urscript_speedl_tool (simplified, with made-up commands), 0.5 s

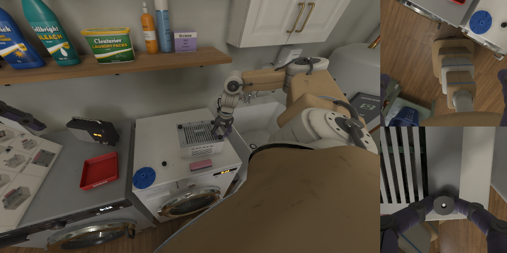R 164 520 457, 0 100 0, 99 0 15, 20, tips 0 -18 146, 0 18 146. L -340 162 119, 0 100 0, 71 0 71, 126, tips 0 75 146, 0 -74 147. Base. Head -45 44. Camera 647, 0 70 72, 100 0 0

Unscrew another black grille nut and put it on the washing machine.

right: speedl(in_tool([0.000, 0.000, 0.001, 0.00, 0.00, -1.14]), a=5)
right: rq_move(245)
right: set_thumb([0.000, 0.000, 0.000])
right: set_index([0.000, 0.000, 0.000])
left: speedl(in_tool([0.000, -0.001, 0.000, 0.00, 0.00, 0.00]), a=5)
left: rq_move(0)
left: set_thumb([0.000, 0.000, 0.000])
left: set_index([0.000, 0.000, 0.000])
set_base([0.000, 0.000, 0.000])
set_head([0.00, 0.00])
